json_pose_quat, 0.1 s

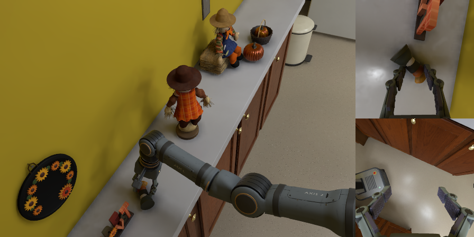R 635 -230 90, 18 39 -91, 93 -37 2, 106. L 471 722 31, -10 33 -94, 57 79 21, 46. Camera -58 639 999, 63 -9 -77, -27 -96 -10
{"right": {"position": [0.635, -0.230, 0.090], "rotation": [0.112, -0.807, -0.550, -0.186], "gripper": 0.106}, "left": {"position": [0.471, 0.722, 0.031], "rotation": [0.098, -0.290, -0.941, -0.143], "gripper": 0.046}}

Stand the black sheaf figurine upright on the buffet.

{"left": {"position": [0.471, 0.721, 0.031], "rotation": [0.099, -0.290, -0.941, -0.143], "gripper": 0.037}}
